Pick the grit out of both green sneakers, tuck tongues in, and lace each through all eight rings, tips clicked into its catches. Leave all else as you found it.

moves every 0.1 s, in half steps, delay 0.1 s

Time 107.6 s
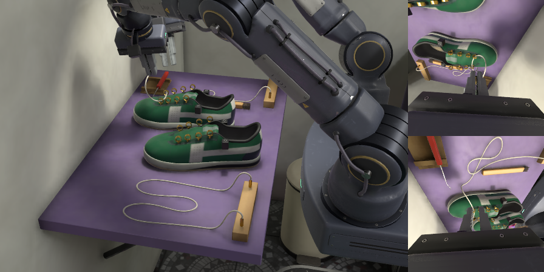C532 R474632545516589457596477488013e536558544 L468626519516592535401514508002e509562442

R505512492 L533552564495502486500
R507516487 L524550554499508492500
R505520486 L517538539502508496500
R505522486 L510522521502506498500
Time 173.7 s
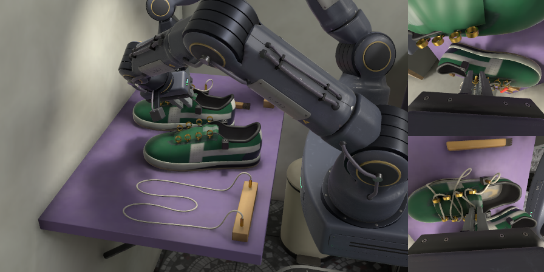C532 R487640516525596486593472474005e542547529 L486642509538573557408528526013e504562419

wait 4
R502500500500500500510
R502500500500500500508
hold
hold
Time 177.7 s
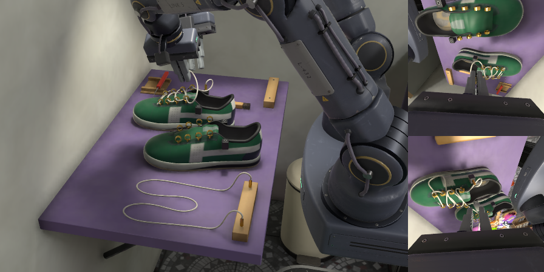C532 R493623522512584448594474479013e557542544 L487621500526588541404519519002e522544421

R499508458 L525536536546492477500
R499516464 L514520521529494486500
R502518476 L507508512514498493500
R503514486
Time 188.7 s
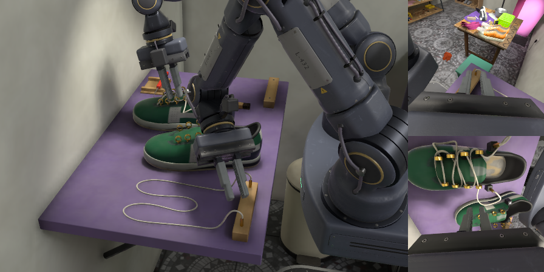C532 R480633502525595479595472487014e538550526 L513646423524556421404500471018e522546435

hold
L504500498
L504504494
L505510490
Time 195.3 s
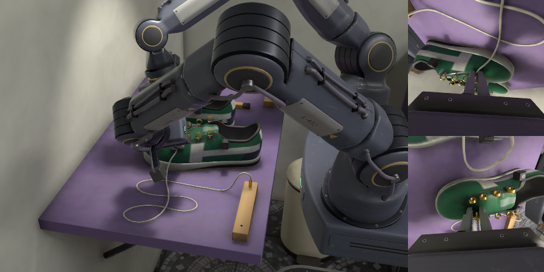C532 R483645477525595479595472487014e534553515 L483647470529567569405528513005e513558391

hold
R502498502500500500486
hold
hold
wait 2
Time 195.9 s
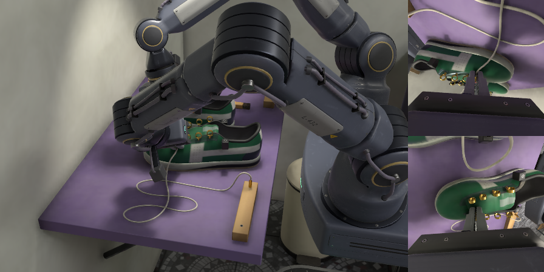C532 R484645477525595479595472487002e534553515 L483647470529567569405528513005e513558391

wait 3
L502498502500500500510
L502498502500500500508
hold
hold
R502498504506500500500 L500496496
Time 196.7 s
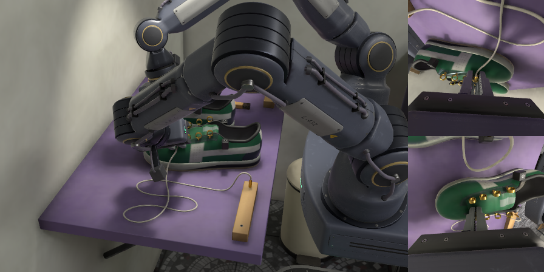C532 R483645477525595479595472487002e534553515 L483647470529567569405528513013e513558391

R501494512514496499500e500502476 L499490490
R501490518522494498500e502502466 L497486486
R501488518526492498500 L495482484
R501486516524494496500 L495482490496498500500
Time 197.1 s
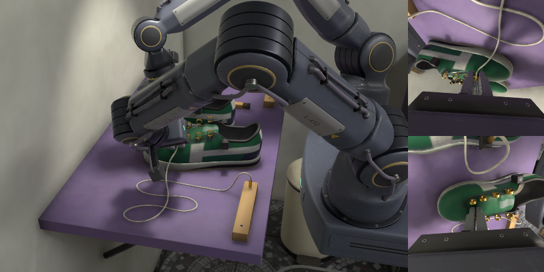C532 R483644479526596488595472487002e534553511 L482645469529567569405528513013e514557390

R501488516520494497500 L498482504488496501500
R501486516506498500500 L501482520478492500500
R499484518484504503500 L502480528472490500500
R499488518462500503500 L504478534464488501500
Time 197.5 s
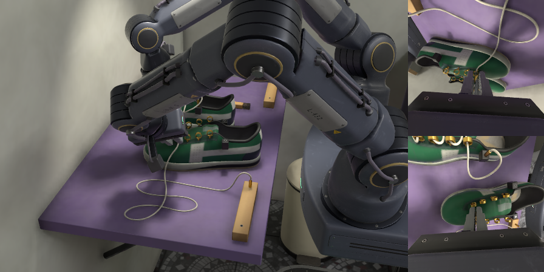C532 R483641483528596500595473487002e535552509 L481641469526574562404529506013e518552396

R497496514446482500500 L505474542454484499500
R495500510448474500500 L507484540460486501500
R496500506462480501500 L506506528478492502500
R500500502482490501500 L505520512
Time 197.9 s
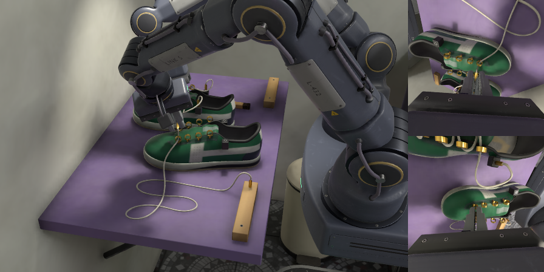C532 R482641486529591471596472507002e533555524 L482638477521588542404528490013e521546408

R502500500494496500500 L506518504
L506508504
R502498500 L504502504
L502500502
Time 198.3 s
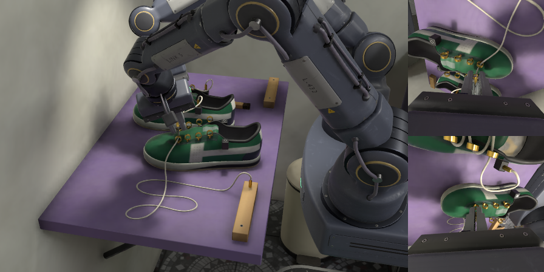C532 R482641486530590467595472511002e533555525 L483641478521588542405528489013e520547409

hold
hold
hold
L502498500500500500487
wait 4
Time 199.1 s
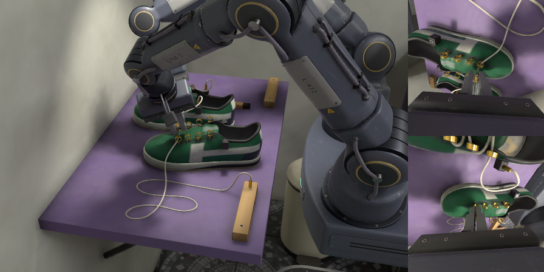C532 R482641486530590467595472511002e533555525 L483641478521588542405528489010e519547409

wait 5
R502500500500500500511
hold
hold
hold
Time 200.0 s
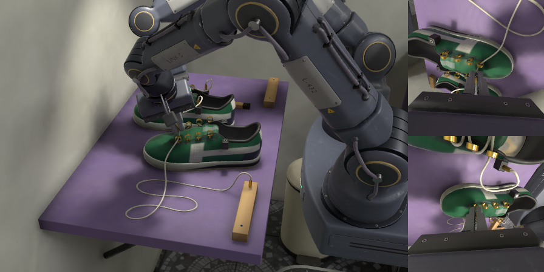C532 R482641486530590467595472511003e533555525 L483641478521588542405528489005e519547409

hold
R502498500
R502498506496502500500 L502500498496500500500
R501496516490504501500 L502500496490502499500
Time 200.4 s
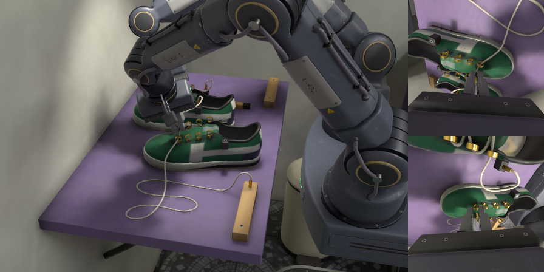C532 R482641486530589466595472511013e533555526 L483641478521589541405528489005e520547409

R503500520478506498500 L503500492478506498500
R505508514464510495500 L503500486462512495500
R503512508458512495500 L501498486453514493500
R502510506462512495500 L501496492456512495500
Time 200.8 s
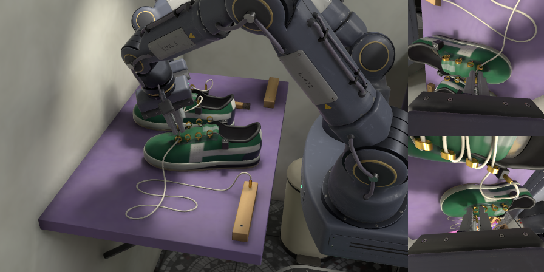C532 R482642489529579446595472511013e532559537 L483641476526595518405528489005e518547419

R502506502474508498500 L502496496470508498500
R502502500488504499500 L502496498486504499500
R502498498 L502498498
hold
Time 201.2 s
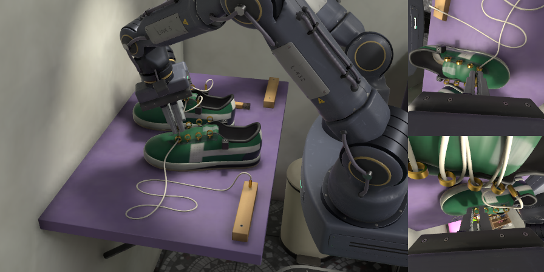C532 R482643489528571436596472511013e532561541 L483641475527596503405528489005e518548425

hold
hold
hold
R502500498
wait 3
L502504502494502500500
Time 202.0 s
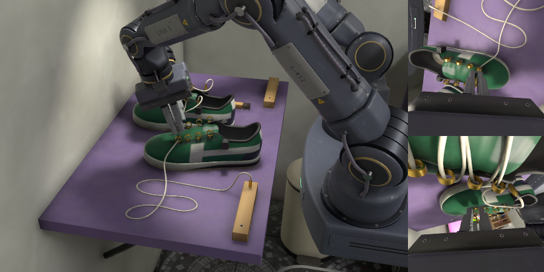C532 R482643489528571436596472511013e532561541 L483641475527596504405528489005e518548425

R502500500 L502508506492504499500
R504504500 L505512512498502500500
R506510498 L505512514508498501500
R506512496 L505510514514496503500
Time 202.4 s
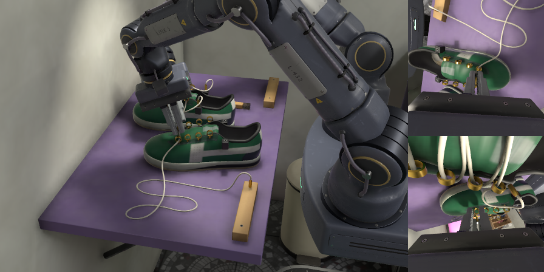C532 R482644489528571436596472511013e532562541 L483643477528596501404528489005e517550427

R506512496 L501508514514496501500
R506510498 L501506514506498502500
R506508498 L503504514498500500500
R504506498 L503502510494502500500
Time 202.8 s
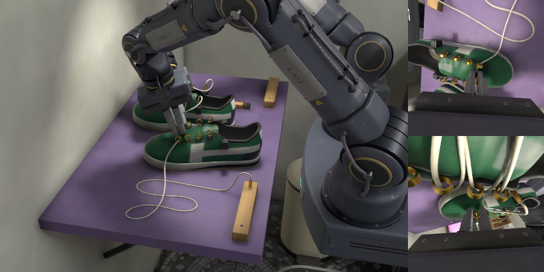C532 R483647488528571436595472511013e531562542 L483645480527596508404527489005e516550427

Re495502492 L500500506
hold
hold
hold
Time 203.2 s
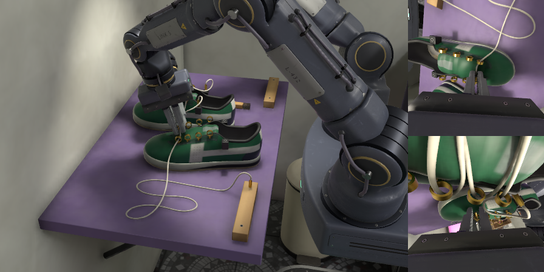C532 R483647488528571436596472511013e531562541 L483645481527596506404527489005e516551428

R502500500
R502500500500500500487
hold
hold
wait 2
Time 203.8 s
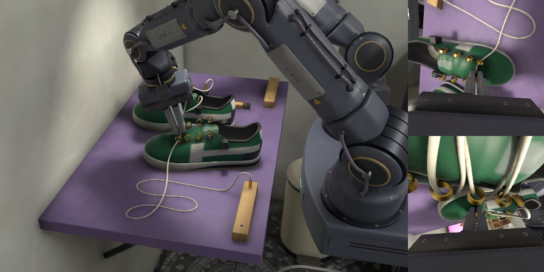C532 R483647488528571436595472511003e531562541 L483645481527596506404527489005e516551428

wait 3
L502498500498500500510
L502498500498500500508
hold
hold
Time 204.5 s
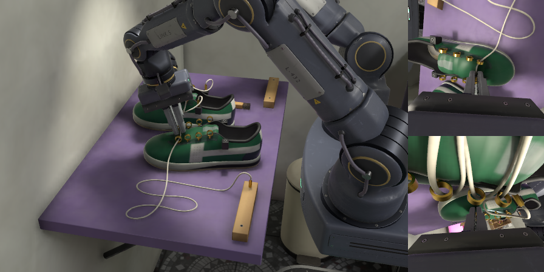C532 R483647488528571436595472511002e531562541 L483645481527596505404527489005e516551429

hold
hold
R500498504504498502500 L502496498
R501498510512496501500 L500488498
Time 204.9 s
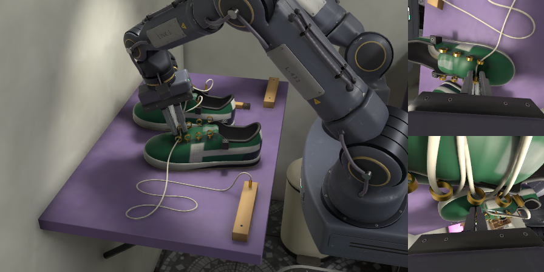C532 R483647488528571436595472511002e531562541 L483645481527596505404527489013e516551429

R499498520524494502500 L498482498502500500500
R498498528532492504500 L496478496
R498490534539494509500 L495476484506502500500e507492487
R501478538541500515500 L496474466516506499500
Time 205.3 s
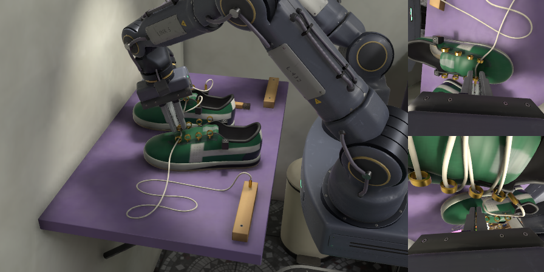C532 R483647493529582451596472510002e532558535 L482641481527596506404527490013e517549427

R501460540539504519500 L496474450524508500500
R497444540532508524500 L498476442528510500500
R489428541516508525500 L498478444526510500500
R481414539498506526500 L499482452524508500500
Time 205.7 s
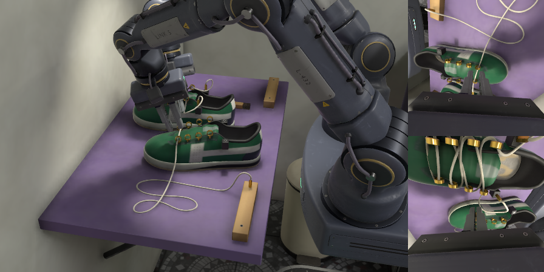C532 R482638501514595472599485501002e544546532 L481636471528594520404529500013e520546413

R473408540484502525500 L499484462520506501500
R469400540476500528500 L499486464518506499500
R471404536476500526500 L502486468516506499500
R476416532478500522500 L502488470514506501500
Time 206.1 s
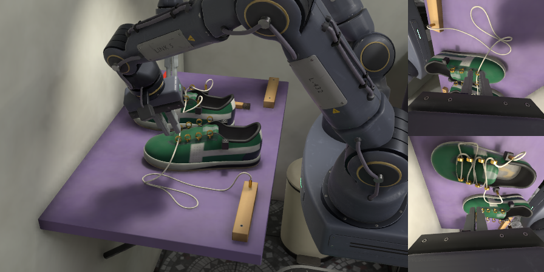C532 R476619510496592462600504500002e554542540 L481633462530590532405528509013e522546404

R483442517485502515500 L500490478510504501500
R496478496494502504500 L501494490
R510512467501506492500
R522538438505510482500e482498467
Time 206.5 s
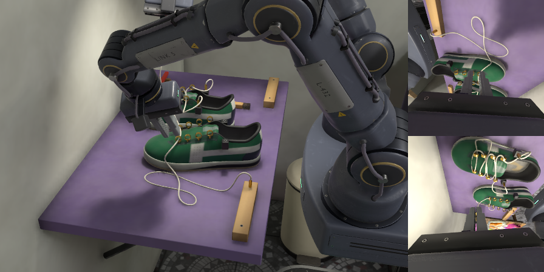C532 R473609512488588454599513498002e557541542 L480632459530588537405527513013e523545401

R526552418506514477500
R529556408508514475500
R529556408508514473500
R529556408508514473500 L502500500
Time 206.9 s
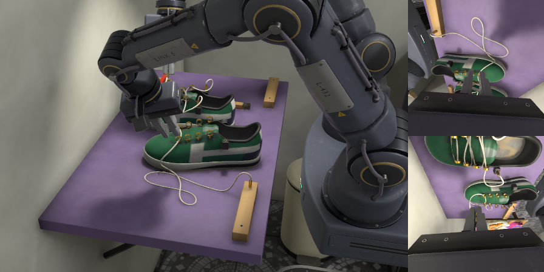C532 R478620495499591459599495488002e550542532 L481632459530588537405527513013e523545401

R526554414506512475500 L502502502
R524556418504506478500 L504506504
R517552431501498482500 L506512506
R512548441499492486500 L509518507
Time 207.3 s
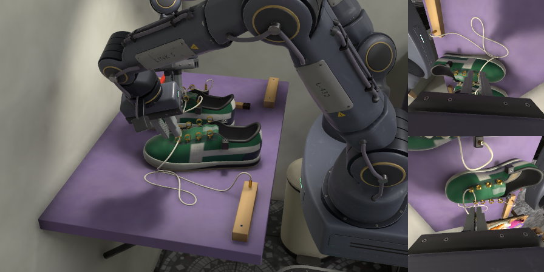C532 R482631479511592463596480482002e544545524 L481633459530588537405527513013e523545401

R507538457497490490500 L511520509
R506522475498494494500 L511522511
R503508490 L511520511
R502502496500498500500 L509518509
